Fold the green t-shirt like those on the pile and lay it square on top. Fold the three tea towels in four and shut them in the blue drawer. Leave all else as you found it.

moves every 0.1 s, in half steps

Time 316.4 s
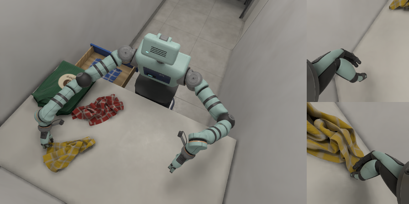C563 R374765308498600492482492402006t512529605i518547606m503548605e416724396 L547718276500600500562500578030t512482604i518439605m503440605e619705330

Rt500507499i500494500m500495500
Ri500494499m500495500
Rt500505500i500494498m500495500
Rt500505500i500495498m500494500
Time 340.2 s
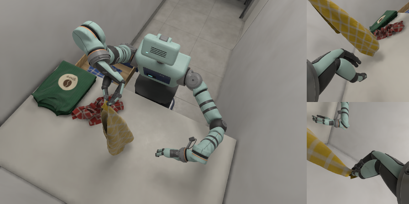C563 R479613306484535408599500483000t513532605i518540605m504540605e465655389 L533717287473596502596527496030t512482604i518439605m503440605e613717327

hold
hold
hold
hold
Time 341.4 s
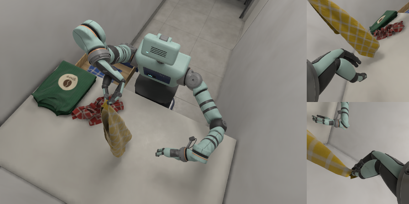C563 R479613306484534407599500483000t513532605i518540605m504540605e465655389 L533717287473596502596527495030t512482604i518439605m503440605e613717327

hold
hold
hold
hold
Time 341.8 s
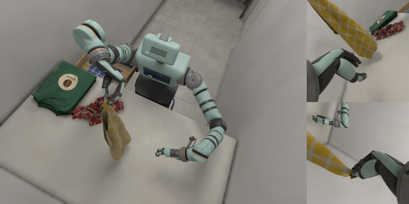C563 R479613306484534407599500483000t513532605i518540605m504540605e465655389 L533717287473596502596527495030t512482604i518439605m503440605e613717327

hold
hold
hold
hold
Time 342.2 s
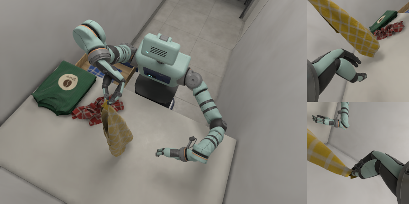C563 R479613306484534407599500483000t513532605i518540605m504540605e465655389 L533717287473596502596527495030t512482604i518439605m503440605e613717327

hold
hold
hold
hold
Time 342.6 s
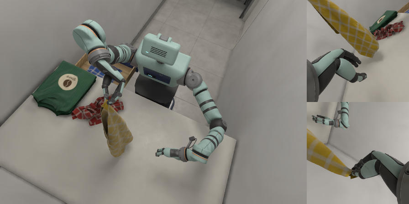C563 R479613306484534407599500483000t513532605i518540605m504540605e465655389 L533717287473596502596527495030t512482604i518439605m503440605e613717327

hold
hold
hold
hold
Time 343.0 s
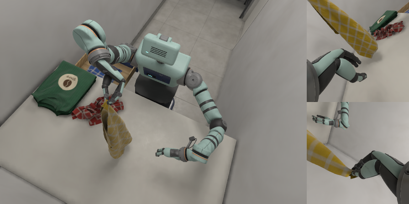C563 R479613306484534407599500483000t513532605i518540605m504540605e465655389 L533717287473596502596527495030t512482604i518439605m503440605e613717327

hold
hold
hold
hold
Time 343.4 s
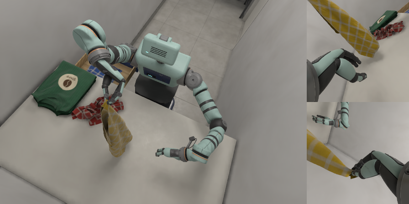C563 R479613306484534407599501483000t513532605i518540605m504540605e465655389 L533717287473596502596527495030t512482604i518439605m503440605e613717327

hold
hold
hold
hold
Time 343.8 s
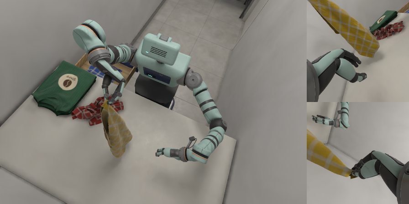C563 R479613306484534407599501483000t513532605i518540605m504540605e465655389 L533717287473596502596527495030t512482604i518439605m503440605e613717327

hold
hold
hold
hold
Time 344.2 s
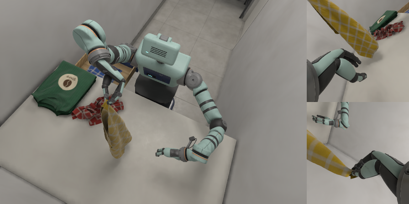C563 R479613306484534407599500483000t513532605i518540605m504540605e465655389 L533717287473596502596527495030t512482604i518439605m503440605e613717327

hold
hold
hold
hold
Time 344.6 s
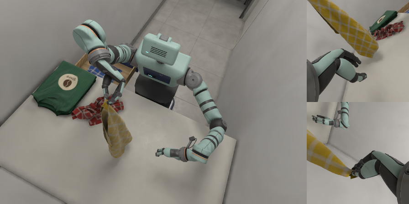C563 R479613306484534407599500483000t513532605i518540605m504540605e465655389 L533717287473596502596527495030t512482604i518439605m503440605e613717327

hold
hold
hold
hold
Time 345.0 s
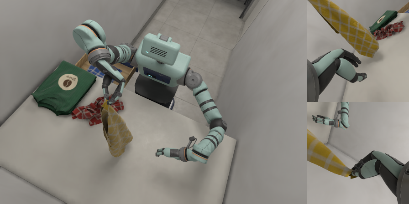C563 R479613306484534407599501483000t513532605i518540605m504540605e465655389 L533717287473596502596527495030t512482604i518439605m503440605e613717327

hold
hold
hold
hold
hold
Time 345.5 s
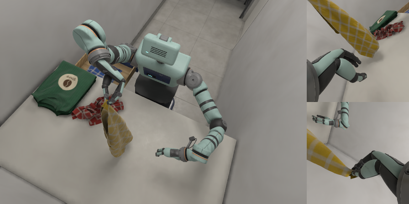C563 R479613306484534407599500483000t513532605i518540605m504540605e465655389 L533717287473596502596527495030t512482604i518439605m503440605e613717327

hold
hold
hold
hold
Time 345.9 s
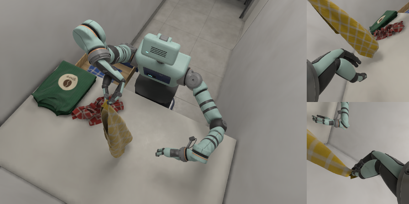C563 R479613306484534407599500483000t513532605i518540605m504540605e465655389 L533717287473596502596527495030t512482604i518439605m503440605e613717327

hold
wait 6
R498500508498498508500
R499500509495494516500
R500500512493492524500
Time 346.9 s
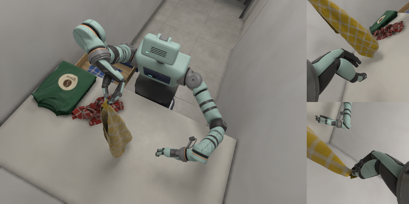C563 R479613307484532407599506485000t513532605i518540605m504540605e465655389 L533717287473596502596527495030t512482604i518439605m503440605e613717327

R499498513490490529500
R500498512491490532500
R500500512491490532500
R501500514491490532500
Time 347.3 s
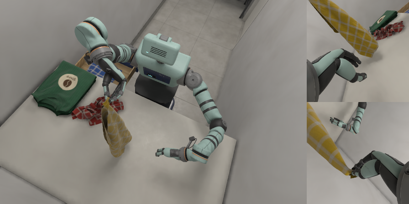C563 R479613308485522404596528492000t513533605i518540605m504540605e465655389 L533717287473596502596527495030t512482604i518439605m503440605e613717327

R500500512492490530500
R498498511492490530500
R498498511491490532500
R500500512491488532500
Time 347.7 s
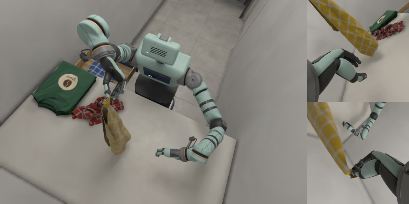C563 R479612309489512401587550496000t513533605i518540605m504540605e466654390 L533717287473596502596527495030t512482604i518439605m503440605e613717327

R500500512492488530500
R499500509492490530500
R499498509491490532500
R499498509491490532500
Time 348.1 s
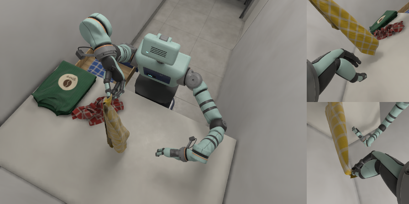C563 R480612310495504400572569499000t513533605i518541605m504540605e466654390 L533717287473596502596527495030t512482604i518439605m503440605e613717327

R498498511489490531500
R499500509489490531500
R499498509492490530500
R499498509492490530500
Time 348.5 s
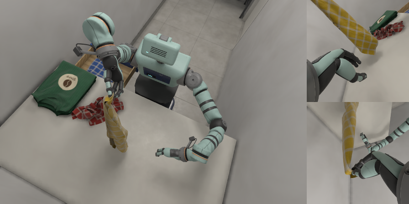C563 R480612311503497400554584499000t513533605i518541605m504540605e466655389 L533717287473596502596527495030t512482604i518439605m503440605e613717327

R502498508491488532500
R500498507491488532500
R500496507491490532500
R499496506491490532500
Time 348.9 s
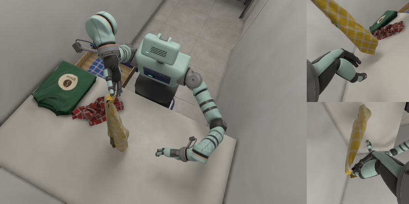C563 R481612312513492401532595497000t513534604i518541605m504540605e466655388 L533717287473596502596527495030t512482604i518439605m503440605e613717327

R500496507489490531500
R500498507489490531500
R499498506492490530500
R499496506494492522500
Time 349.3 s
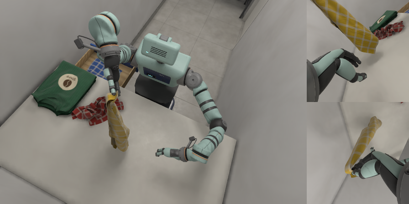C563 R482611312523490403510599492000t513534604i518540605m504540605e466657387 L533717287473596502596527495030t512482604i518439605m503440605e613717327

R501496505495494516500
hold
hold
R497498505
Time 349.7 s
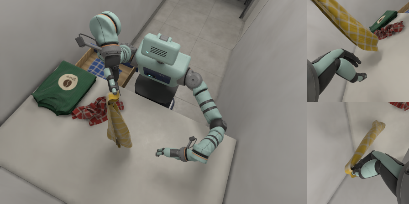C563 R482611312526490404503599490000t513534604i518540605m504540605e466656388 L533717287473596502596527495030t512482604i518439605m503440605e613717327

hold
hold
hold
hold
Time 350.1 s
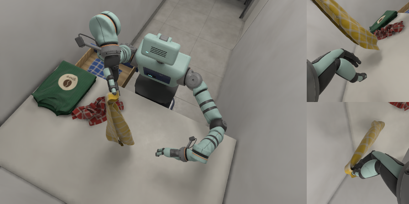C563 R482611312526490404503599490000t513534604i518540605m504540605e466656388 L533717287473596502596527495030t512482604i518439605m503440605e613717327

hold
hold
hold
hold
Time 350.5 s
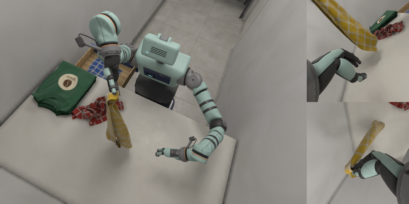C563 R482611312526490404503599490000t513534604i518540605m504540605e466656388 L533717287473596502596527495030t512482604i518439605m503440605e613717327

hold
hold
hold
hold
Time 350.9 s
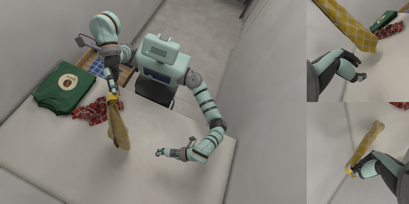C563 R482611312526490404503599490000t513534604i518540605m504540605e466656388 L533717287473596502596527495030t512482604i518439605m503440605e613717327

hold
hold
hold
hold
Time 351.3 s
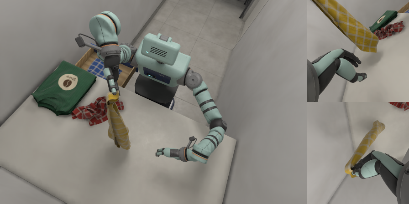C563 R482611312526490404503599490000t513534604i518540605m504540605e466656388 L533717287473596502596527495030t512482604i518439605m503440605e613717327

hold
hold
hold
hold
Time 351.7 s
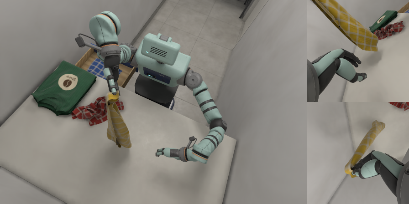C563 R482611312526490404503599490000t513534604i518540605m504540605e466656388 L533717287473596502596527495030t512482604i518439605m503440605e613717327

hold
hold
hold
hold
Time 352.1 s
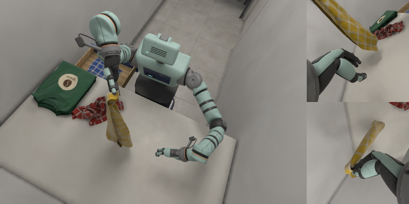C563 R482611312526490404503599490000t513534604i518541605m504540605e466656388 L533717287473596502596527495030t512482604i518439605m503440605e613717327

hold
hold
hold
hold
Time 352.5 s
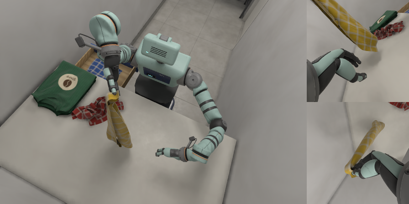C563 R482611312526490404503599490000t513534604i518541605m504540605e466656388 L533717287473596502596527495030t512482604i518439605m503440605e613717327

hold
hold
hold
hold
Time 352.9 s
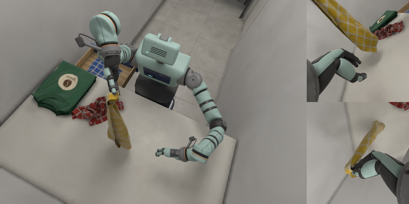C563 R482611312526490404503599490000t513534604i518541605m504540605e466656388 L533717287473596502596527495030t512482604i518439605m503440605e613717327

hold
hold
hold
L497496501506498501500
L494498499516496505500
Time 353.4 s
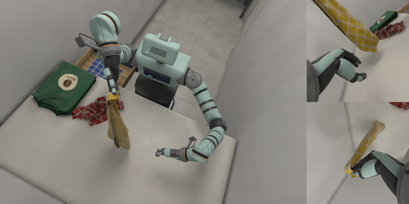C563 R482611312526490404503599490000t513534604i518541605m504540605e466656388 L533717287472596504596528497030t512482604i518439605m503440605e612717327

L491498499525494505500
L489498498529492505500
L486498496530492508500
L484498495532492509500
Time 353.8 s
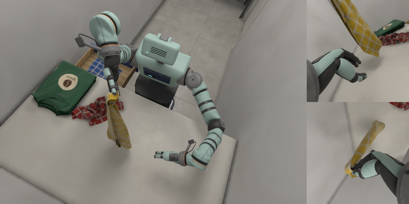C563 R482611312526490404503599490000t513534604i518541605m504540605e466656388 L531717287467592522594532508030t512482604i518439605m503440605e609717326

L483498497533492507500
L481498496531492506500
L480498495530492508500
L479500497532492509500
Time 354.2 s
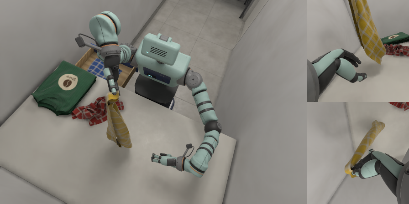C563 R482611312526490404503599490000t513534604i518541605m504540605e466656388 L526717286460582542592534522030t512482604i518439605m503440605e605719324

L479500497532492509500e466524492
L477500496531492506500e460530493
L475502495531492506500e459528495
L475502495530492508500e463524497
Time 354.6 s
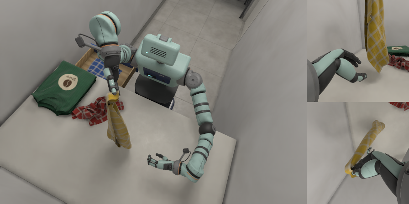C563 R482611312526490404503599490000t513534604i518541605m504540605e466656388 L521717284453567558588531535030t512482604i518439605m503440605e598724323

L474500497532492509500e463524500
L472502496533492507500e461524500
L471502495531492506500e460522502
L468504495530492508500e460524502
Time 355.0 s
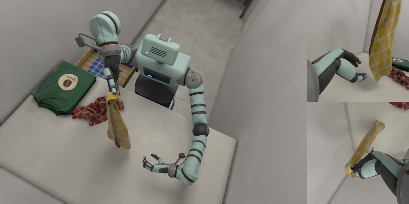C563 R482611312526490404503599490000t513534604i518541605m504540605e466656388 L515718283446548569584526548030t512482604i518439605m503440605e591729323

L465504496530492508500e460522505
L465506496531490506500e463520504
L464506495531492506500e466514503
L459508495532492509500e460514505
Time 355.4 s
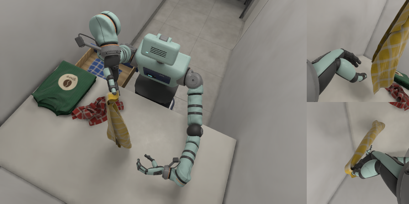C563 R482611312526490404503599490000t513534604i518541605m504540605e466656388 L507719281440528575580517558030t512482604i518439605m503440605e584734324

L457508494532490509500e457516507
L456508493531492506500e457510510
L455510495531492506500
L455508495530492508500
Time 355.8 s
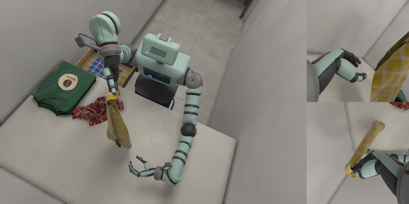C563 R482611312526490404503599490000t513534604i518541605m504540605e466656388 L497721279434505575575507566030t512482604i518439605m503440605e576737326

L465506496524492507500
L478502501514494504500
L491500504506498501500
L498498503
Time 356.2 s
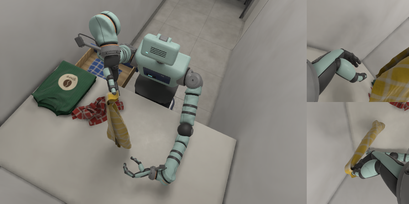C563 R482611312526490404503599490000t513534604i518541605m504540605e466656388 L492722278431494573573500569030t512482604i518439605m503440605e572739327

hold
hold
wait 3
L501494505
hold
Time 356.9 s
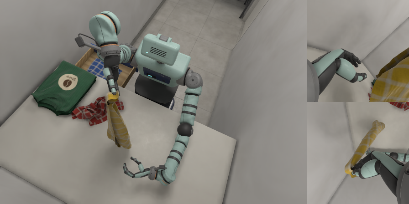C563 R482611312526490404503599490000t513534604i518541605m504540605e466656388 L492722278432494573573501569030t512482604i518439605m503440605e572738327

hold
hold
L493492512t500496500i500504500m500504500
L484488521
